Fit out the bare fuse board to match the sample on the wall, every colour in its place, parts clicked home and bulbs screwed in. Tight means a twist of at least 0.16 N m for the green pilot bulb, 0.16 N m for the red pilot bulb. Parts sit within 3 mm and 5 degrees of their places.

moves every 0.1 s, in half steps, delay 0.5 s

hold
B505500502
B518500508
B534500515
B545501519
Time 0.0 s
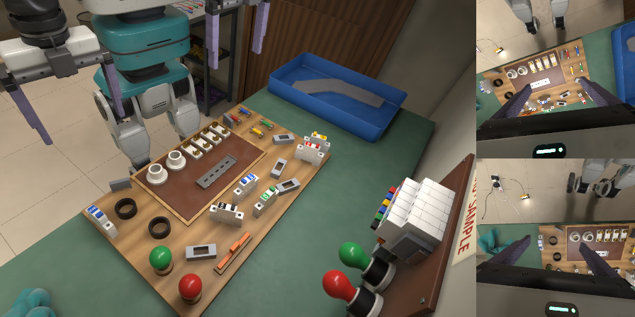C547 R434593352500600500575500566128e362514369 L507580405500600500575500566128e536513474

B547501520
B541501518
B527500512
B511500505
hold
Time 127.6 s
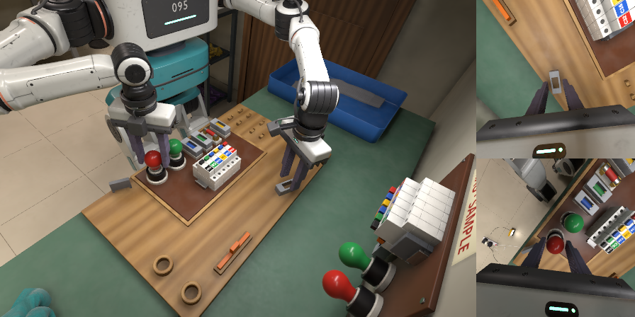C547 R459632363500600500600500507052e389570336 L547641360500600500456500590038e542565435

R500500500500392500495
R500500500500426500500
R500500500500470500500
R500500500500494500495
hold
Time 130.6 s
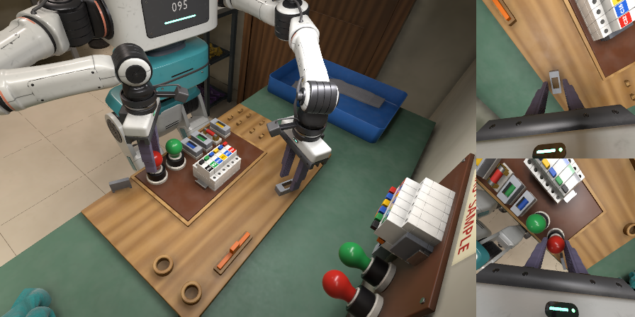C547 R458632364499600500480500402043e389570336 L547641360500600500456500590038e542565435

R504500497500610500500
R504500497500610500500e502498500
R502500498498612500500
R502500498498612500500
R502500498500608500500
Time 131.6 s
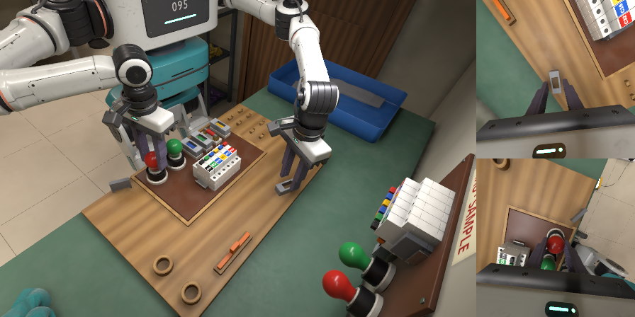C547 R459633364500600500424500564043e389570336 L547641360500600500456500590038e542565435

R500498498498500500509
hold
hold
R500500500500482500500e496492499
R500502500500440500500
R500500500500404500500
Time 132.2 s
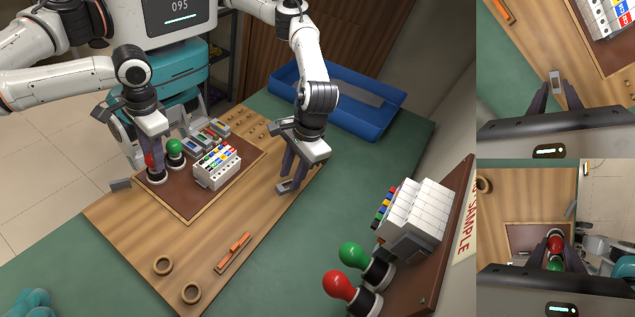C547 R459633364500600500433500574045e389570336 L547641360500600500456500590038e542565435

R500500502500390500500
R500500500500390500500
R500500500500390500500e498498500
R500500500500388500500
R500500500500388500500
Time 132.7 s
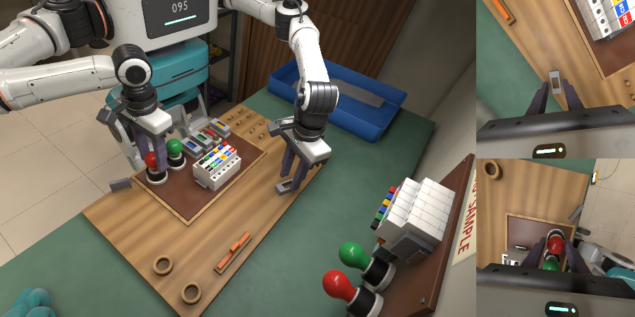C547 R459633363500600500409500542052e389570336 L547641360500600500456500590038e542566435

R500500500500390500500
R500500500500390500500e500496500
R500500500500388500500
R500500500500388500500
R500500500500390500500
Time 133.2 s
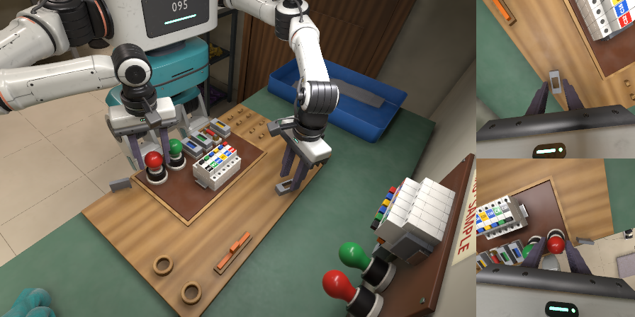C547 R459633363500600500418500443052e389570336 L547641360500600500456500590038e542565435

R500500500500390500500
R500500500500388500500e502494500
R500500500500388500500
R500500500500390500500
R500500500500390500500
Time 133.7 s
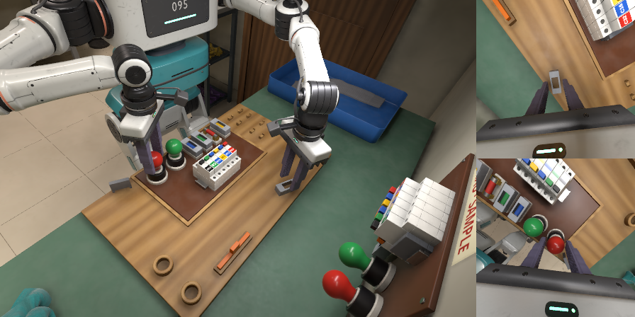C547 R459633363500600500508500400052e389570336 L547641360500600500456500590038e542565435

R500500500500390500500
R500500500500388500500
R500500500500388500500e500494500
R500500500500390500500
R500500500500390500500
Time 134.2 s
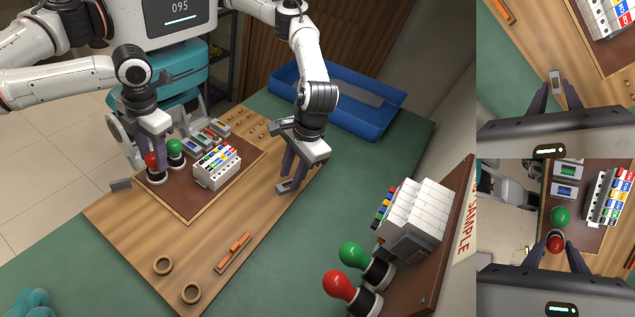C547 R459633363500600500590500457052e389570336 L547641360500600500456500590038e542566435

R500500500500388500500
R500500500500388500500
R500500500500390500500
R500500500498408500495e504496499
R500500500498450500500
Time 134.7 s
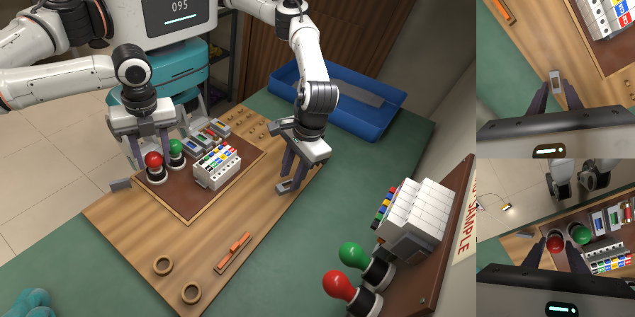C547 R459633364500600500583500556052e389570336 L547641360500600500456500590038e542565435

R500500500500484500500
hold
hold
R500500500500500500495
hold
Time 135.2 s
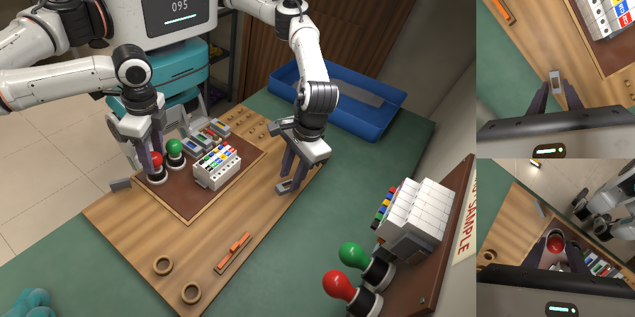C547 R459633363500600500513500599052e389570336 L547641360500600500456500590038e542565435

R500500500500500500495
hold
R500500500500500500495
R500500500500518500500
R500500500500564500500
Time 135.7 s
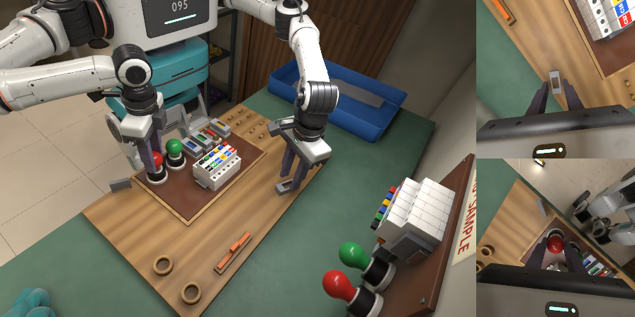C547 R459633363500600500512500599043e389570336 L547641360500600500456500590038e542565435

R500500500500602500500
R500500500500614500500
R500500500500616500500e502492500
R500500500500616500500
R500500502500618500500
R500500502500618500500
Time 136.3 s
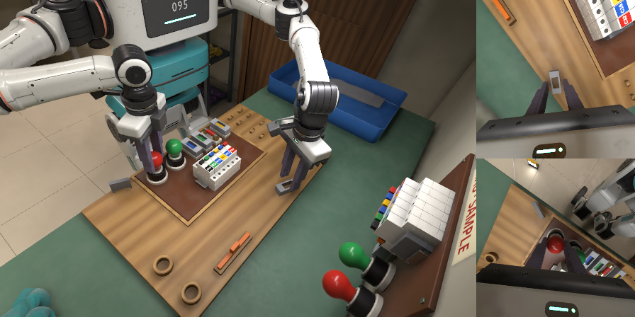C547 R459633363500600500542500591042e389570336 L547641360500600500456500590038e542565435

R502500502500616500500
R502500502500616500500
R502500502500616500500
R502500502500616500500e498496498
R502500502500618498500
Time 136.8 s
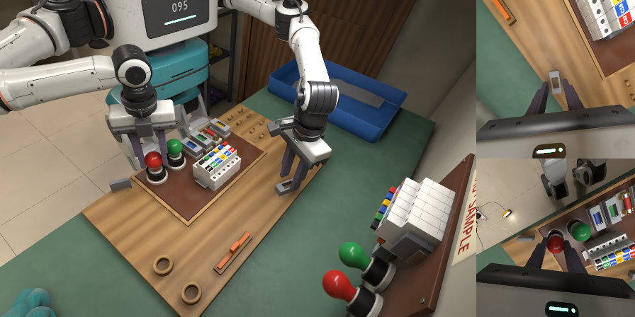C547 R459633363500600500600500504042e389570336 L547641360500600500456500590038e542565435

R504500501500618498500
R504502499500616500500
R504502499500616498500e498498500
R504502499500618498500
R504502499500618498500
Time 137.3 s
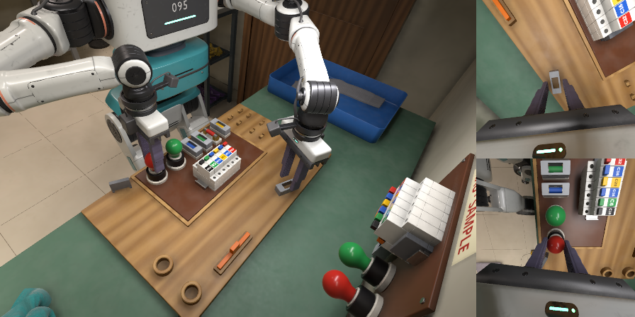C547 R458633363500600500550500413042e389570336 L547641360500600500456500590038e542565435

R504502499500618500500
R504502499500616500500e504498499
R504502497500616498500
R502502498498618500500 L502500500
R502502498498610500500
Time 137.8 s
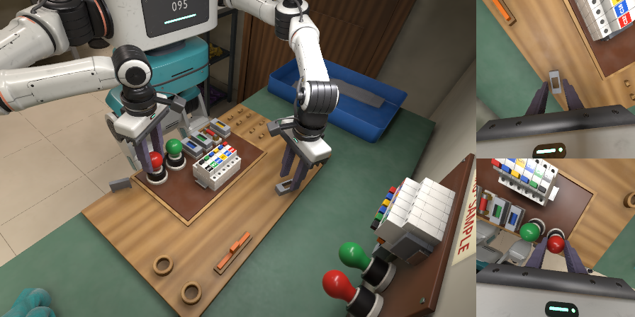C547 R458633364500600500445500416042e389570336 L547641360500600500456500590038e542565435

R502502498500592500500
R502502498500576500500e502494500
R502502498500562500500
R502502498500552500500
R502500498500550500505
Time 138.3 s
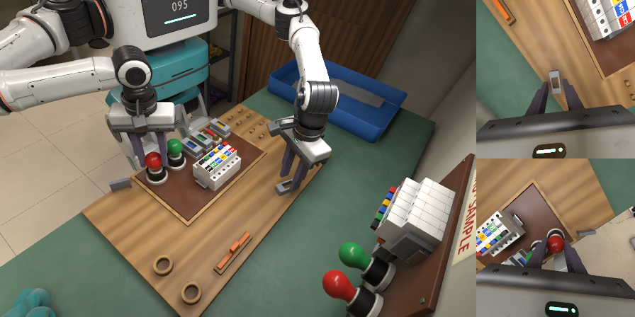C547 R459633364500600500401500510042e389570336 L548641360500600500456500590038e542565435

R502500500500542500500
R502500500500524498500
hold
R500500498500504500500
hold
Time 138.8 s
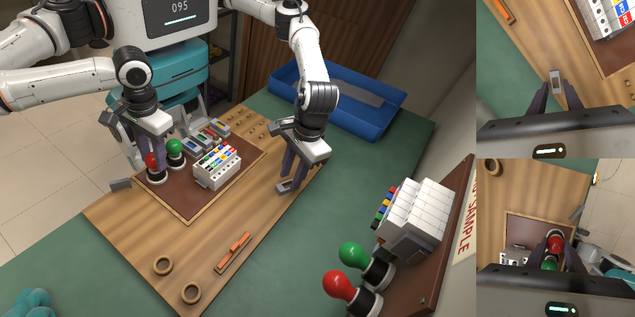C547 R459633364500600500423500563044e389570336 L547641360500600500456500590038e542566435

hold
hold
R502500500500502500510
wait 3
R498494500
R498476500
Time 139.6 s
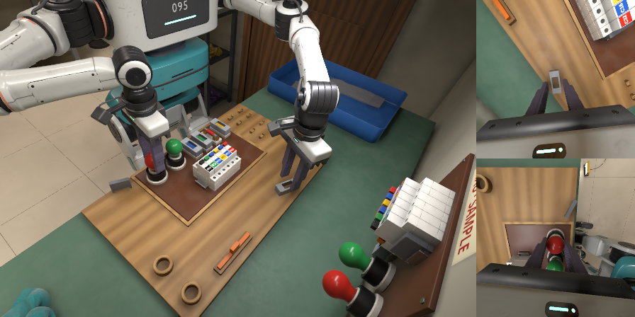C547 R459633364500600500432500574043e389570336 L548641360500600500456500590038e542566435

R498460500
R498454498498496500500
R491456493500484500507
R480466487500462500500
R468478481500444500500
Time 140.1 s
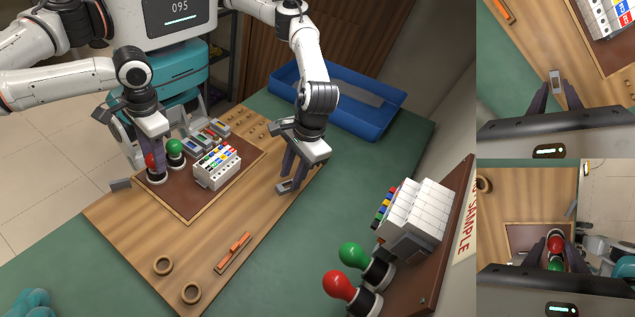C547 R459632363500600500433500574053e389569336 L548641360500600500456500590038e542566435

R462488480500434500500
R460496479500430502500
R459498477500428502500
R459502477500426500500
R457514477500426500500
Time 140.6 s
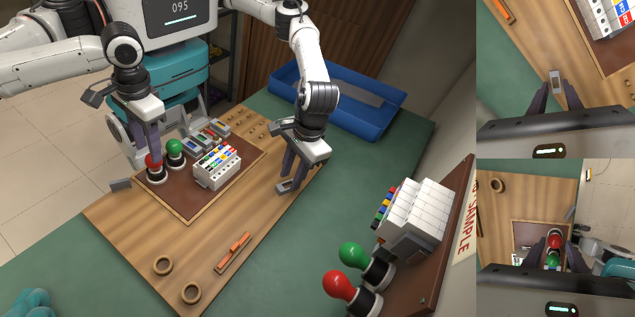C547 R456622362500600500420500559058e384566337 L548641360500600500456500590038e542566435

R462534478498432500500
R469560483498446500500
R478572488500462500500
R489560494500480500500
R498540498
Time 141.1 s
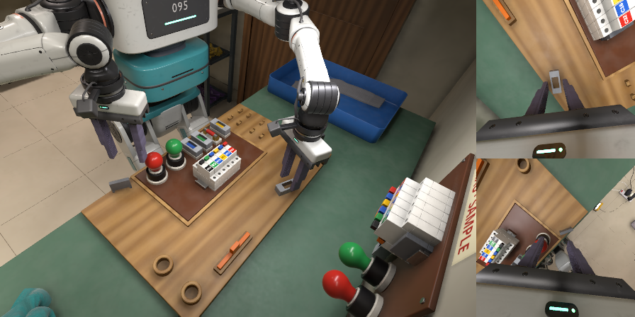C547 R445621355500600500400500497060e370567344 L548641360500600500456500590038e542566435

R500518500500498500500
hold
R500500500
hold
R500506500
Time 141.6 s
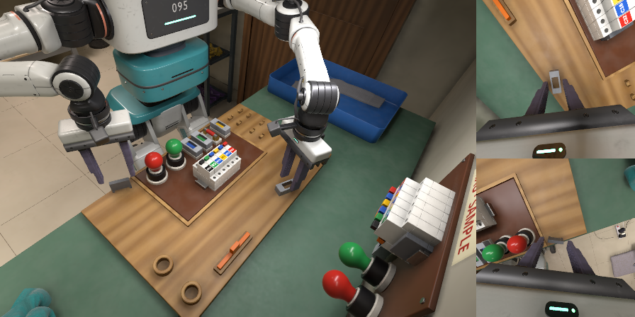C547 R438636352500600500408500461060e363569348 L548641360500600500456500590038e542566435

R500520498
R500532498
R500538498
R500534500500500498460
R500518500500500500460
R500504500498500500460
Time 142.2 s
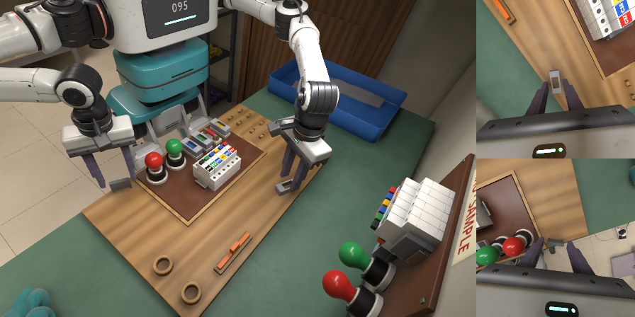C547 R438638352500600500408500460060e363569348 L548641360500600500456500590038e542566435

hold
R500500500500500500490
R500500500500500500490
R500494500500500500490
R500480500
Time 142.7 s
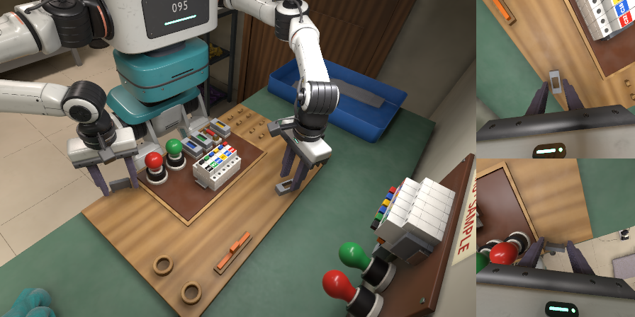C547 R438646352500600500408500460052e364570348 L547641360500600500456500590038e542566435

R502460500500502500500
R504436499500504500500
R510418500500506500500e508486490
R521408502502512500500e525486479
R535412504502524502500e547486467 Le498500500
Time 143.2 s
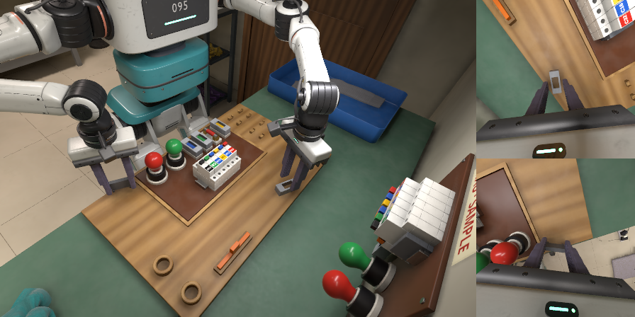C547 R438644352500600500408500460047e364570348 L548641360500600500456500590038e542566435

R558430504500538502500
R580454504500550500500
R594484506500560500500
R599506507500566500500
R601514507500566498500
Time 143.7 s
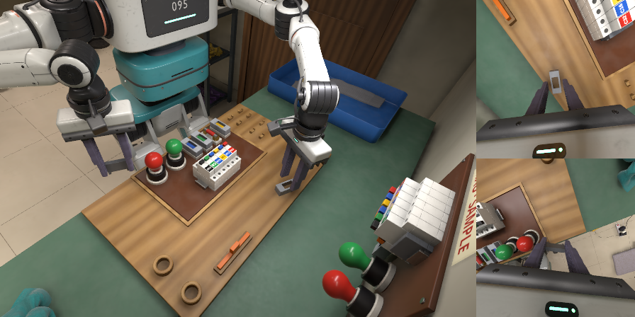C547 R443622352500600500404500471047e369566345 L547641360500600500456500590038e542565435

R599522507500564498500
R592538506500560498500
R578554505500552498500e566504497
R555572503500538498500e545508500
R533574500500522498500e525522502
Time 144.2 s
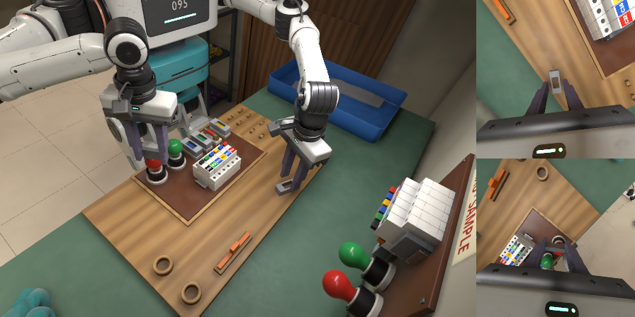C547 R468618354499600500403499525047e397567334 L548641360500600500456500590038e542565435

R514560500500510498500e506524501
R504538499e496520501
Re496512501
hold
hold
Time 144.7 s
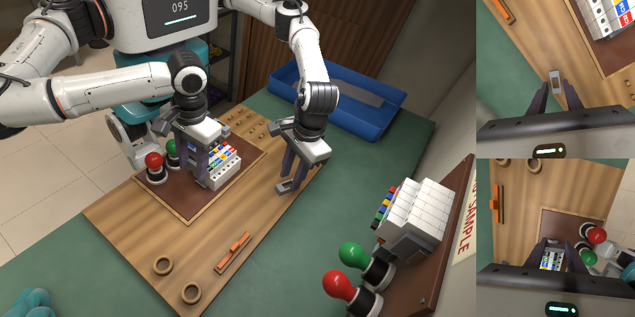C547 R486633355499600500421499562047e414570333 L548641360500600500456500590038e542566435

hold
R503504504
R505506507
R505506507
R505506507
R503512506
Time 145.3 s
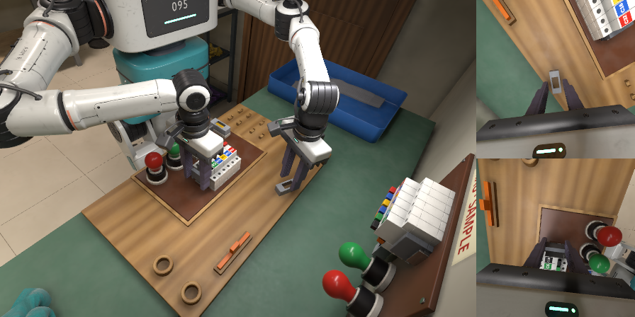C547 R486638355500600500422500563047e414573333 L548641360500600500456500590038e542566435

R500516502
R500516500
R500512500
R500506500
hold
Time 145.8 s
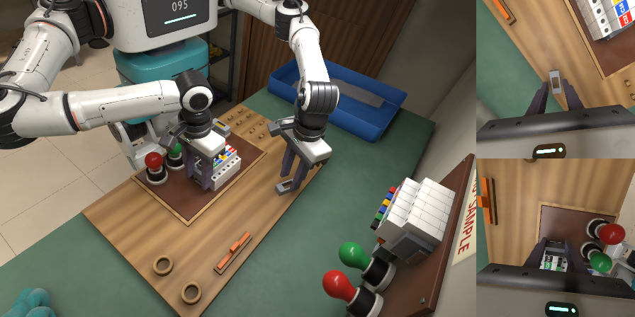C547 R487640357500600500422500563047e416574333 L548641360500600500456500590038e542566435

hold
R500510500
R500520500
R500524498
R498530498
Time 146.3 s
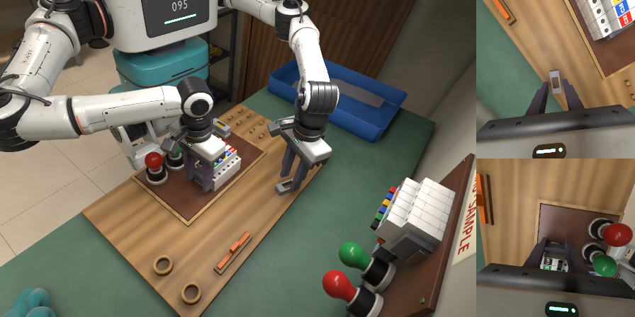C547 R487643357500600500422500563047e416575334 L548641360500600500456500590038e542566435

R498532498
R498530498 L502506498
R498522498 L502516498
R498512498 L502526498
R498504498 L502532498
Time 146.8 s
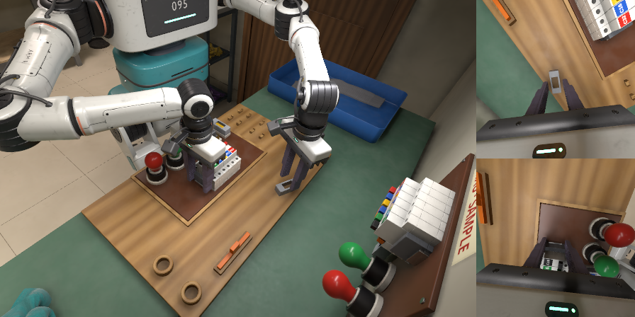C547 R488644357500600500422500563047e416576334 L547641361500600499456501590038e542566435

R498500498 L500530498
R498498498 L500518498
hold
hold
hold
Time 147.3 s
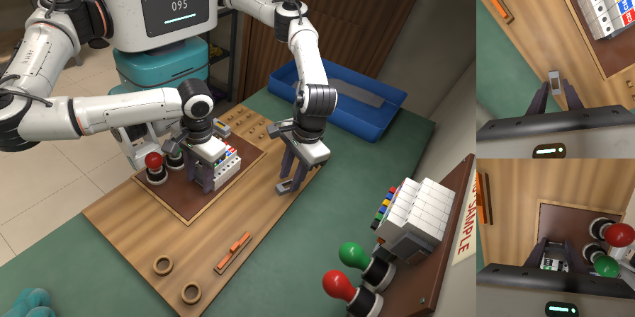C547 R488644357500600500422500563047e416576334 L548645361500600500456500590038e542568435

R500500500
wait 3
R500500500500500500510 L500502500502500500462
hold
L500500500500500500500
hold
hold
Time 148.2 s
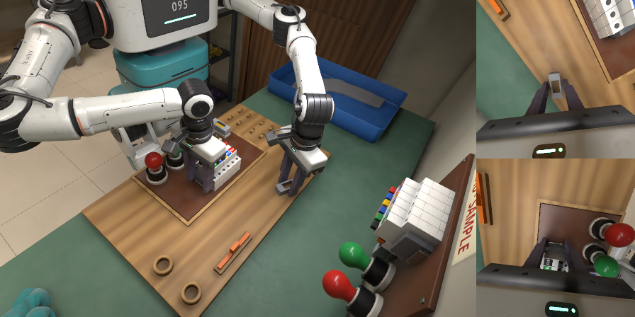C547 R488644357500600500422500563047e416576334 L547648360500600500456500590038e541569435

hold
R500494500 L500494500
R498478498 L498480500
R498456498 L494460503500502500500
R500434500 L488438510500506500500
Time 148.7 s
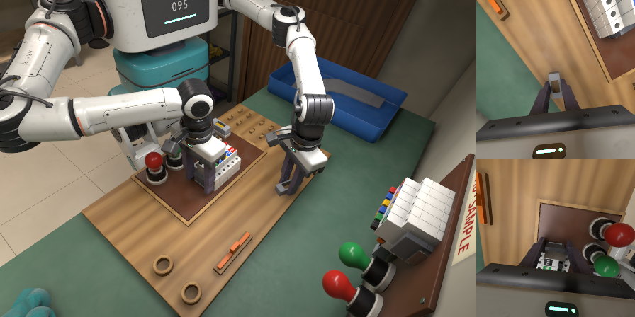C547 R488644357500600500422500563057e416576334 L548648360500600500456500590025e541569434

R502426500 L477428520500514500500
R503436495500494500500 L457432536500526502500
R507454483500482500479 L440446549502536502500
R518472464500464500500 L429462557502542500500
R528488449500446500500 L423478562502546500500
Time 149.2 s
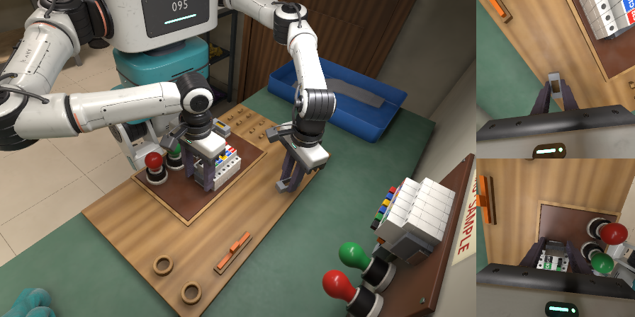C547 R487637357500600500422500563057e416572333 L547642361500600500457500590025e543565436

R532500440498436500500 L422486564502546502500
R534508437498434500500 L422488564502546502500
R533514435500432500500 L420490565502548502500
R533516435500430500500 L420488565502548502500
R533514435498430498500 L422488562502546502500
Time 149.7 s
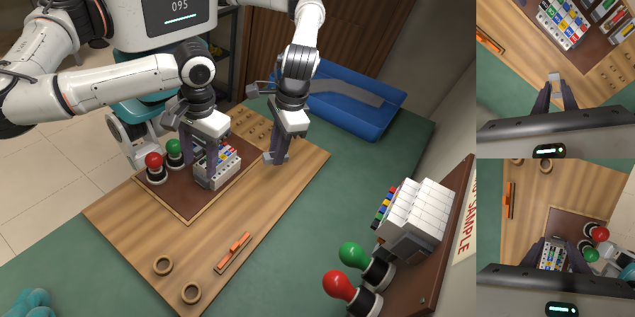C547 R490624351500600500412500547038e418568333 L532627372501600499485501599025e552555446

R533514435498432498500 L422496562502546502500e496488499
R533514435498432498500 L422510562502546502500
R534518437498432498500 L431528557502542502500
R532526440498436498500 L448550541500530502500
R528534449498446498500 L468560526500520502500
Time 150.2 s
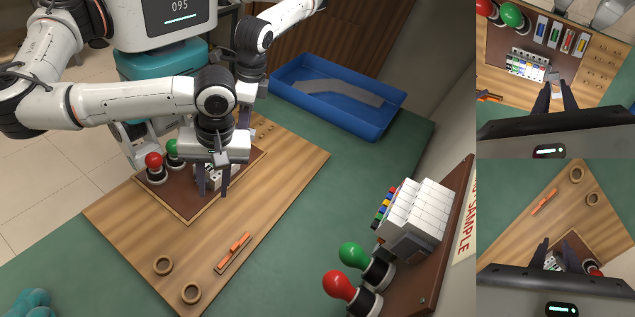C547 R499626334499600501401500485036e426568335 L511623390501600500529500596025e555551450

R519536466498464498500 L482552513
R509530484498482500500 L492536503500504500500
R503516493 L498518500
hold
R500500500500500498500
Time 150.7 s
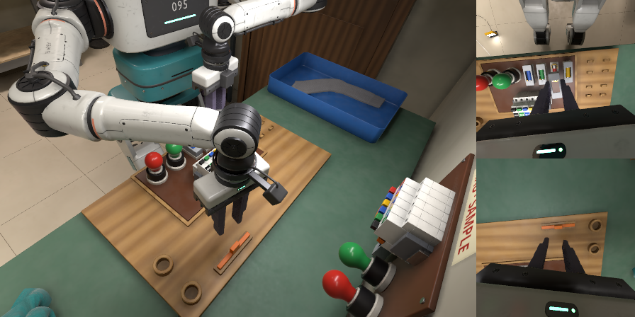C547 R508632317500600501428500431036e437569338 L493631404500600500561500579025e553555447

hold
hold
L502502500500498500500
L502506500
L502514500
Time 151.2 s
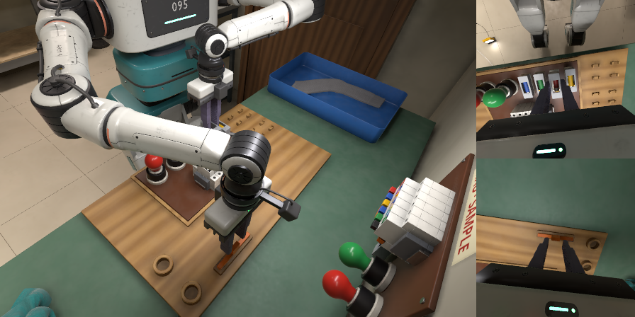C547 R510637314500600500437500423036e439571339 L492637405500600500563500577025e553557446

L500518498
L500514498
hold
hold
hold
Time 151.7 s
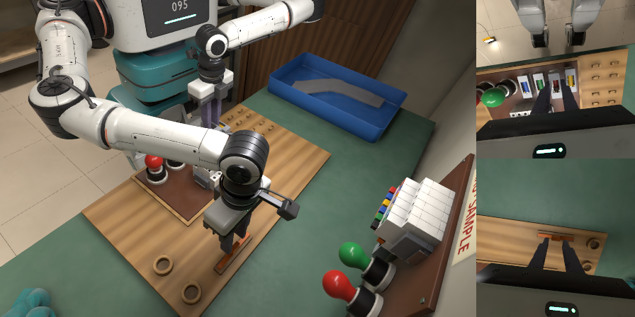C547 R510637314500600500437500423036e439571339 L492638405500600500563500578025e553558446

L500512500
L500526500
L500534500
L500534500
L502536500
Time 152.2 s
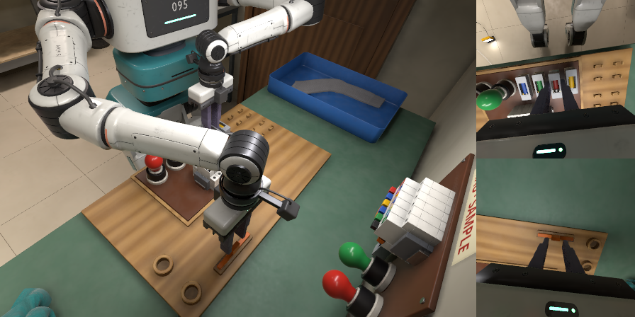C547 R510637314500600500437500423036e439571339 L492640404500600500563500578025e553559446

R502506498 L502534500
R502514498 L502524500
R502524498 L502514500
R502530498 L502506500
R502528500 L502500500
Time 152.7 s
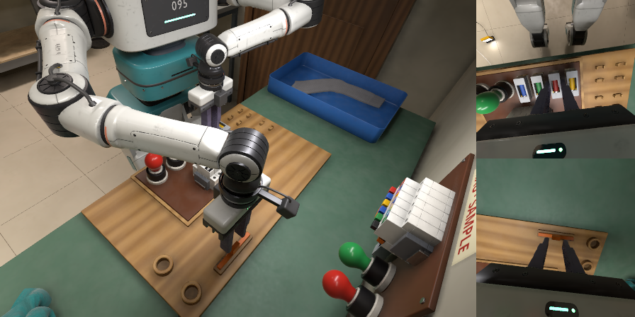C547 R510636314500600500437500423036e439571339 L492643405500600500563500578025e553561446

R502518500 L502498500
hold
hold
hold
R500500500500498500464 L500498500500500500510
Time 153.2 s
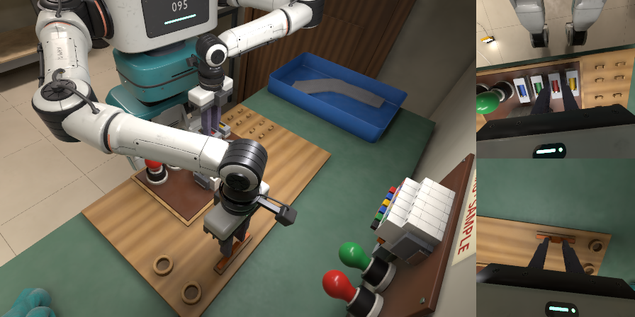C547 R510642314500600500437500423036e439574339 L492643405500600500563500578025e553561446

L500498500500500500506
R500500500500500500500
hold
hold
hold
hold
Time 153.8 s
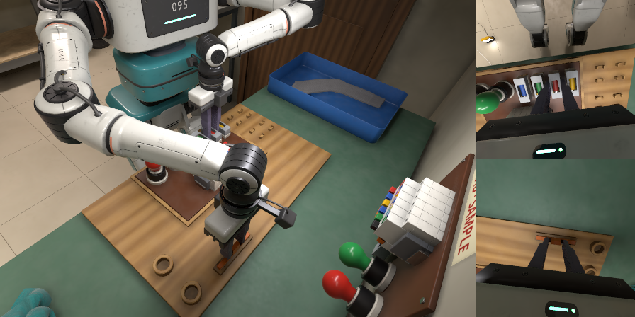C547 R510643314500600500437500422036e439574339 L492643405500600500563500578025e553561446

hold
R500490500 L500492500
R500474500 L500478500
R497456507 L502464502
R493446517 L505456505
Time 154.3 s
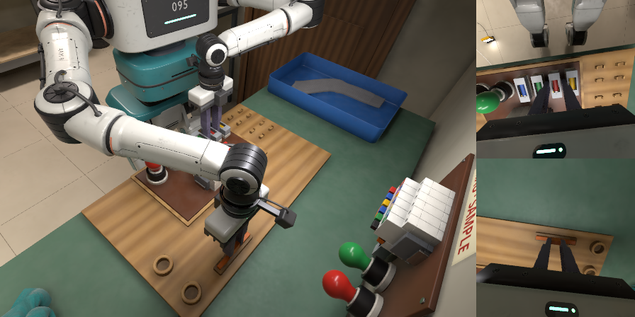C547 R510643314500600500437500422023e439574339 L492643405500600500563500578031e553560446

R487444541 L514450520500500500540
R478450571 L527446540500500500540e526462544
R471458592 L540446554500500500540
R468464599e463484488 L547448561502500500540
R469470601 L550452564502500500530
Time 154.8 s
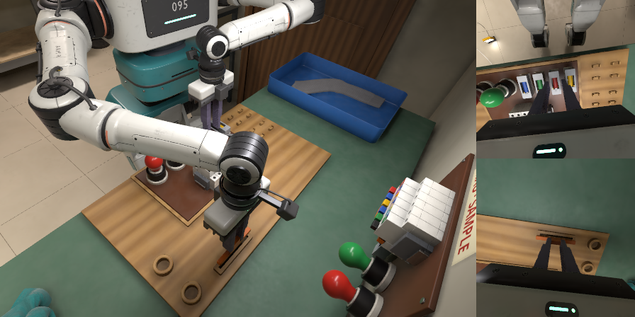C547 R510635316500600500437500422023e438570338 L493635405500600500563500578031e554557447

R467472603 L550454568
R467472603 L550460566
R467474603 L547468563
R467480603 L537482550
R468488605 L524498534
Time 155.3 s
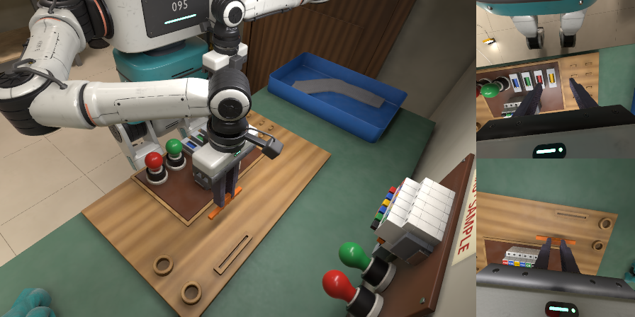C547 R502623339501600499437500422023e427566335 L503621419500600499563501578071e563548465

R471506592 L513506516
R478532573 L505504505
R486546547
R496548521
R499534504
